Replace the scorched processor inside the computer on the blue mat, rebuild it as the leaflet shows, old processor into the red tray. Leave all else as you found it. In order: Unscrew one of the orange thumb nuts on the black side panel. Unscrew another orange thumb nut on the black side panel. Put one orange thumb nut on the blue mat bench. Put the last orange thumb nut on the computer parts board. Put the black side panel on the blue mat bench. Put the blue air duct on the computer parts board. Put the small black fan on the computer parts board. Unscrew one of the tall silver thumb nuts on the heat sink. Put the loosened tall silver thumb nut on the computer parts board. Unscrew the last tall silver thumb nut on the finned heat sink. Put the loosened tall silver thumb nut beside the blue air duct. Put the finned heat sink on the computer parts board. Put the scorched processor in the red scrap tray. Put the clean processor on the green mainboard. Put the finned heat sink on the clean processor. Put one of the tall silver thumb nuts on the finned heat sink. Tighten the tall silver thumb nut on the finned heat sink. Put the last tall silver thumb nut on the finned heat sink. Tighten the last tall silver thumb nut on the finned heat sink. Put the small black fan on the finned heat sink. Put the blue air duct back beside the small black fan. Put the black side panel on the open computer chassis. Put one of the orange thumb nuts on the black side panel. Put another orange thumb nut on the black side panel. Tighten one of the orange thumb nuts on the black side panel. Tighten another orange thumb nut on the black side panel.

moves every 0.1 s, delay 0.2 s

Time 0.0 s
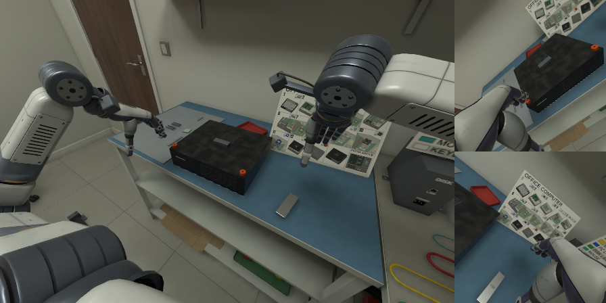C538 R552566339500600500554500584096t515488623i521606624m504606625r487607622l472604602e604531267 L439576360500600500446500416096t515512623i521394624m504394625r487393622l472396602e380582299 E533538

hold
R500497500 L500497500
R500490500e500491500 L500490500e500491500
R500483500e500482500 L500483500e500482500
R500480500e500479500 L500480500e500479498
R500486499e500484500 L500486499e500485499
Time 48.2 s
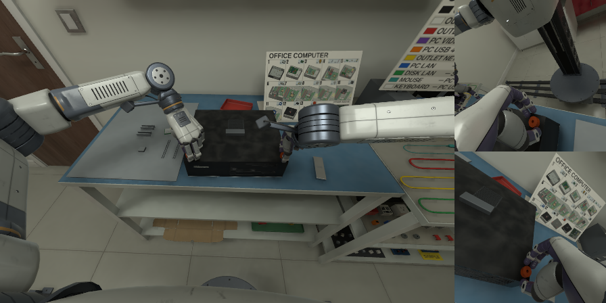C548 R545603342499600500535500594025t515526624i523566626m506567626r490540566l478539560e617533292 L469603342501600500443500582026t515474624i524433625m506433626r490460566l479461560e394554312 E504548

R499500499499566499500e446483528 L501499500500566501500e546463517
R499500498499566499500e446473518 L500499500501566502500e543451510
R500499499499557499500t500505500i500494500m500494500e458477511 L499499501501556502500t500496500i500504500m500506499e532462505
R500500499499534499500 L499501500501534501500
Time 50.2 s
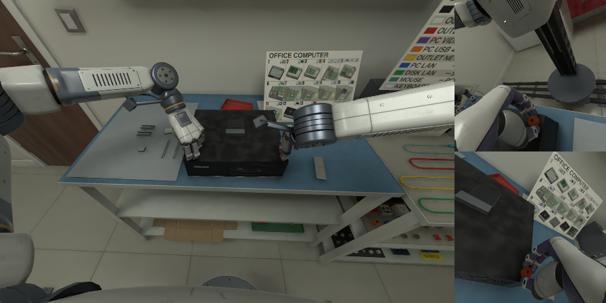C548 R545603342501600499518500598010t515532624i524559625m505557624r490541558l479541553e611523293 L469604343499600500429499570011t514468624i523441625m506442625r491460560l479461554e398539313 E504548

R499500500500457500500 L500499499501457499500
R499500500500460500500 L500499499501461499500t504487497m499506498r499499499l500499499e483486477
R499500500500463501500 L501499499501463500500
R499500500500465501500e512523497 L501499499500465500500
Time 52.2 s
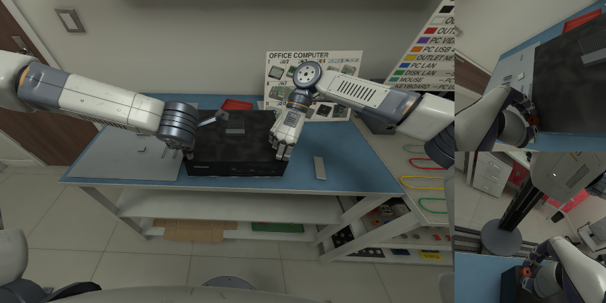C548 R545603342499600500460500408011t515532624i524559625m506557624r490542556l478542551e607553305 L469604343501600499554499416011t515467624i523440625m505442625r490458556l478458551e402527311 E504548

R500499500500435498500e464459511 L500499500500436502500e542492511
R501498500500454498500 L500498500500455501500e531487504
R501497500500477498500e489487502 L501497500500478501500e517487499
R501496500e494489500 L500496500
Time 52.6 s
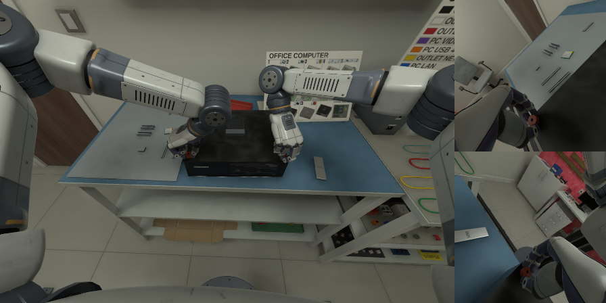C548 R545603342499600500545501411011t515533624i524559625m506557624r490543556l478542551e591539312 L469604343500600500599500488011t515467624i523440625m505442625r490457556l478458551e421524319 E504548

R500496500e495489499 L500496500t501493498i499504499m501504498
R500495500e497492499 L500495500
R500495500e499495499 L500495500
R501496500e500497499 L500496500
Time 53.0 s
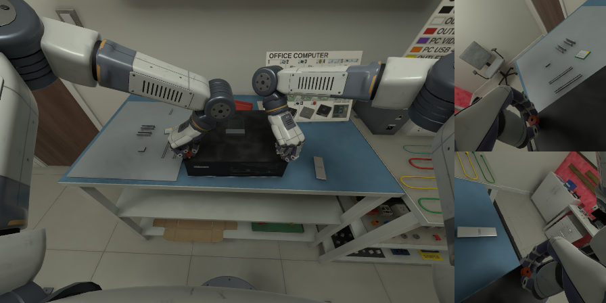C548 R545602342500600500554500416011t515533624i524559625m506558625r490543556l478542551e588535313 L469602343500600500600500498011t515467624i523440625m506442625r490457556l478458551e425520319 E504548

L500498500
hold
hold
R509494499500517500500 L494493505500507500500
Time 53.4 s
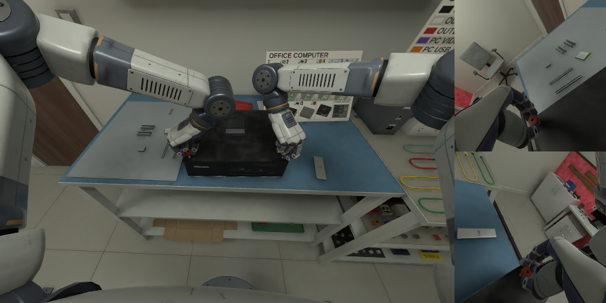C548 R545600342501600500554500416011t515533624i524559625m506558625r490543556l478542551e588533312 L469601343500600500600500497012t515468624i523440625m507442625r490457556l478458551e425520318 E504548

R518489497500534500500e524497488 L486488510500515500500
R527490495500547500500e536499482 L477489516500524500500
R529495494500551500500e541501477 L472496519500529500500
R530499494500554501500e546504472 L468500521500533500500t500491498m499505498
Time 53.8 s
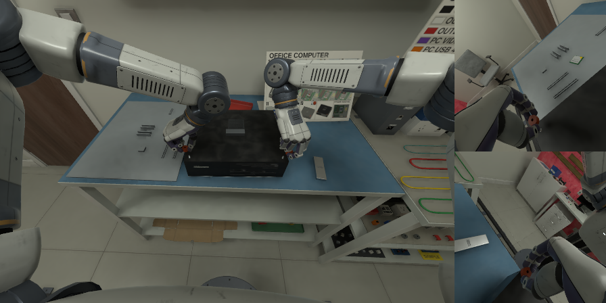C548 R549598341501600500528500404011t515533624i524559625m506558625r490543556l478542551e592533310 L466598345500600500599500485012t515468624i523440625m507442625r490457556l478458551e422518316 E504548

R530500495500555501500e547503466 L468501522500533500500t501490497i499505498
R530500495500554500500e547503461 L468500522500534500500t501488496i499506498m499506497e451511476
R530500494500554500500e547510456 L468500521500533500500e449520475
R530499494500554500500e547514451 L468500522501534500500e449524471
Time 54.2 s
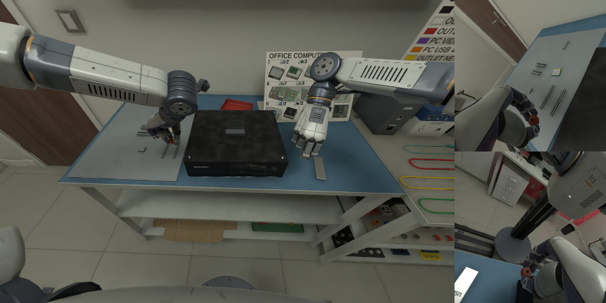C548 R561598339500600500457500410011t515533624i524559625m506558625r490543556l478542551e609534299 L454598354500600499583499444011t515467624i523440625m506442625r490457556l478458551e406518310 E504548

R530499495500555500500e544514445 L468500522501534499500e450530469
R530500495500554500500e537510443 L468500522501533499500e455529467
R530500494500554500500e532510441 L467501522501533500500
R530500494500554500500e527512440 L467503522501534500500
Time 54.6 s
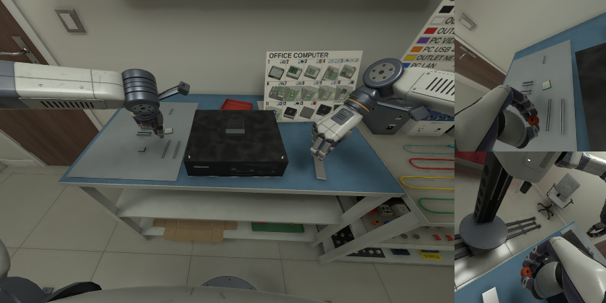C548 R573597337501600500407501463011t515533624i524559625m506558625r490543556l478542551e627538281 L441598362500600499549499413011t515467623i523440625m505442625r490457556l478458551e387527299 E504548

R530500494500554500500 L469506521501533500500
R529500495501554500500 L476513517500525499500
R529500495501554500500 L483521512500517499500e490522492
R530500495500555500500 L491526507500510499500
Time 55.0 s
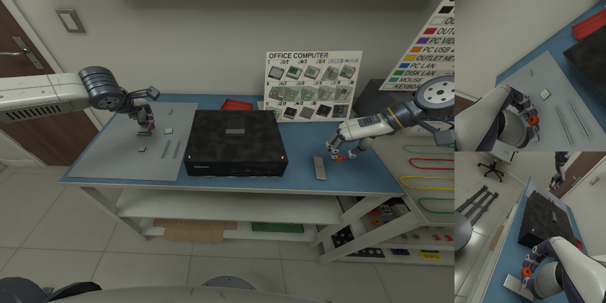C548 R585597335501600499406501535011t515533624i524559625m506558625r490543556l478542551e638543258 L429599371500600500507500400011t515467623i523440625m505442625r490457556l478458551e374536288 E504548

R530500495500554500500 L496527503
R529504494500554500500 L499527501t500491498i499505499m500505498
R528510495500552499500 L500527500t499494498i500504499m501504498
R523523496500542499500 L500527500
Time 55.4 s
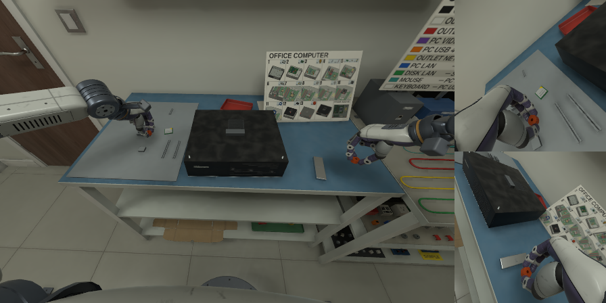C548 R597597333500600500454500589011t515533624i524559625m506558625r490543556l478542551e642553239 L426609373500600499495499400011t515467623i523440625m505442625r490457556l478458551e372543286 E504548

R516534498500528499500 L500527500t500493498
R508542498499514500500t500512497i498491497m500495498 L500525500t500492498i499503499
R503544499 L501520500
R500543500 L501513500
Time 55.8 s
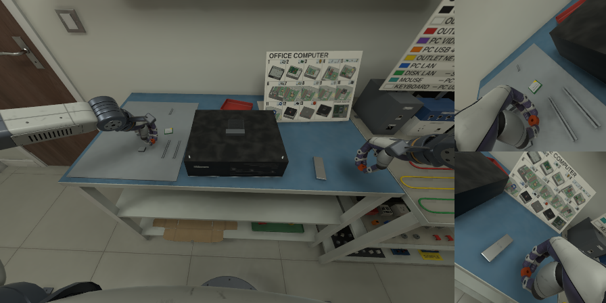C548 R605607332500600500503500600011t515533624i524559625m506558625r490543556l478542551e642558233 L426620373501600499495499400012t514468624i524441625m507442625r490457556l478458551e372546288 E504548

R500540500500500499500 L500507500
R500529499 L499504500
R500515499 L500503500e501496501
R500506500 L500503500e501496501
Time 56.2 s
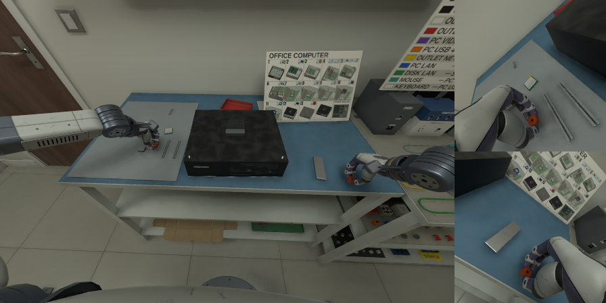C548 R605623331500600499506501600011t514532624i524559625m507558625r490543556l478542551e642557235 L426625373501600499495499400012t514468624i524441625m507442625r490457556l478458551e373548289 E504548

R500505500 L500503500e500499500
Rt502512496i498492497
Lt502492498
hold
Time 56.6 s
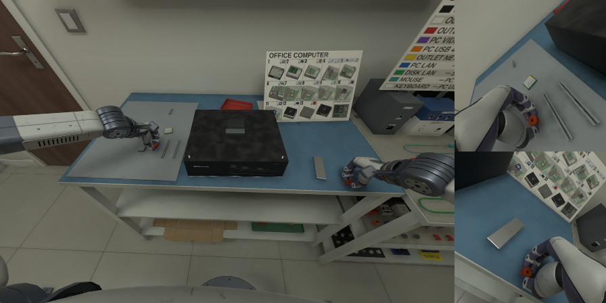C548 R605626331500600500506500600011t514532624i524559625m507558625r490543556l478542551e642557236 L426625373501600500495500400012t514468624i524441625m507442625r490457556l478458551e373547289 E504548

hold
Rt501506499i499496499m500498499 Lt500496499i500502499m500502499
Rt499500500i501500500m500500501 Lt499500500i500501500m500500501
Rt500498500i500502500m500502500 Lt499502500i500498500m500498500
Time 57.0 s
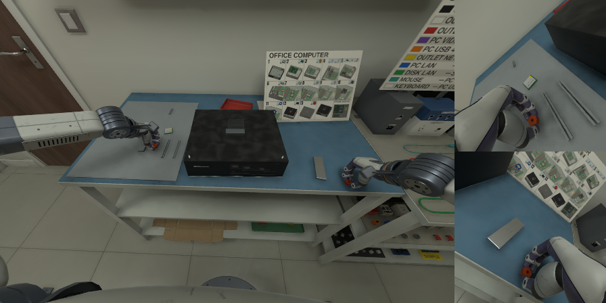C548 R605626331500600500506500600011t515532624i524559625m507558625r490543556l478542551e642557236 L426625373501600500495500400012t515468624i524440625m507442625r490457556l478458551e373548289 E504548

Rt500496500i500504500m500505500 Lt499504500i500496500m500496500
Rt500492500i500509500m500511500r500499502l500499501 Lt500507500i500492500m500490500r500501502l500501501
Ri499509500m500511500r500498506l500499503 Lt500507500i500492500m500490500r500503503l501503503
Rt500497500i500506500m500506500r500499504l500499503 Lt501503500m500494500r500502506l500501504
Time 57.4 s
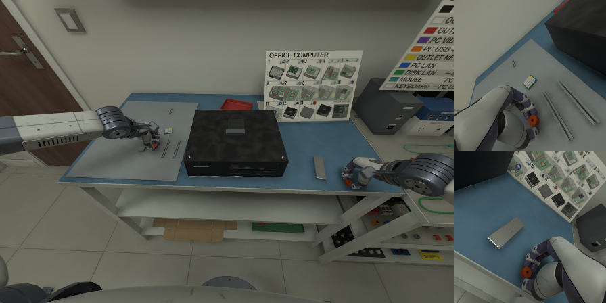C548 R605626331500600499506500600017t515529624i524562625m507561625r490543556l478542551e642557236 L426626373501600500495500400018t514471624i524438625m507439625r490457556l478458551e373548289 E504548

Ri500501500r500499503l501498506 Li500498500r500501504l500501503
Rr500499505 Lr500500503l500501506
Rl500500503 Lr500500502
Rm500500501r500500504l500500502 Lr500500502
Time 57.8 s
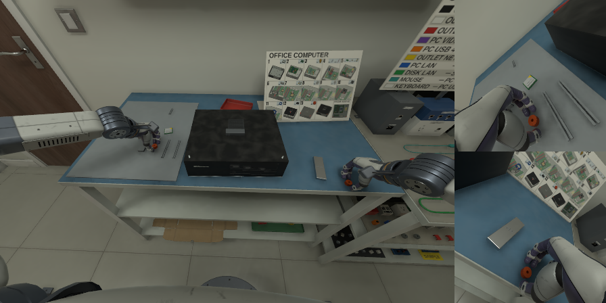C548 R605626331500600499506501600030t515524624i524569626m507569625r490541561l478540556e642557236 L426626373501600500495500400029t515475624i524431625m507431625r490459561l478460555e373548289 E504548

Rl500500502 Lr500500502
Rr500500501l501500501 Lr500500502
R500499500t500496500i500504500m500504500r500500501l501500501 Lt500507501i500493501m500493501r500500502
R500493500 L500497500t500519501i500482501m500481501r500500502
R500484500 L500494500t500518500m500482500
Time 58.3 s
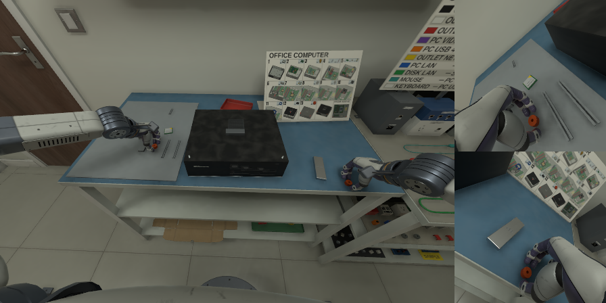C548 R605626331500600499506500600029t515525624i524569626m507569626r490540566l479539559e642557236 L426626373501600500495500400029t515475624i524431625m507431625r490460564l478461559e373548289 E504548

R500471500 L500490500i500488500m500487500
R500462500 L500487500m500496499
R500457500 L500482500t500501500
R499455500 L500479500
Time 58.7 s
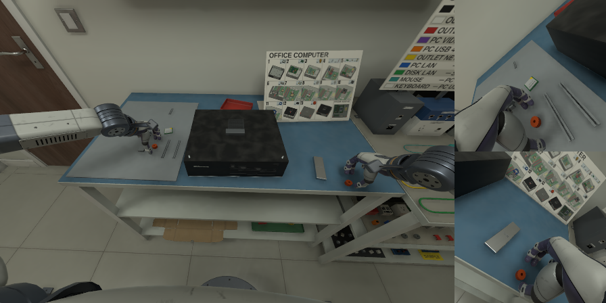C548 R605619331500600500506500600037t515521624i524572626m507573626r490540566l479539560e642557234 L426623373501600500495500400066t515493624i524413626m507412625r490460566l478461559e373547289 E504548

R495456502 L500476500
R488460505 L500477500
R470471513 L500477500
R452483521 L500477500e499490496
